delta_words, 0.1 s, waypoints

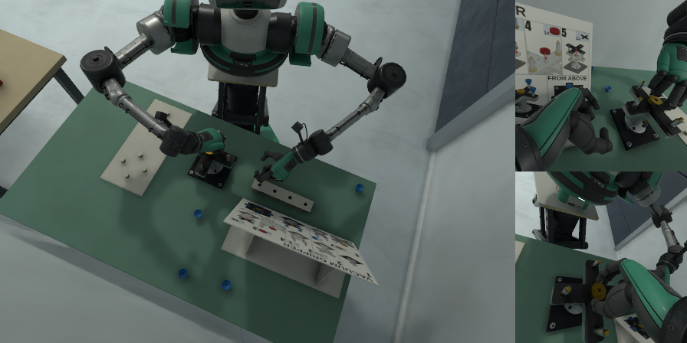R -94 854 420, -1 100 0, 77 1 64, 33, tips 15 23 124, 24 71 125, 7 72 126, -10 40 66, -21 39 59. L 67 879 376, -71 64 29, 38 0 93, 24, tips 16 -20 107, 17 -74 107, 7 -44 74, -9 -40 66, -21 -39 59. Base. Camera 1004, 7 92 37, 100 -8 0

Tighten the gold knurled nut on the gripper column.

R right 0 ccw 1 close 17t501505499i500496499m500495499r500500499l500500499 L left 1 up 1 near 1 open 1t501501500m500500499r500500499l500500500 B499501499
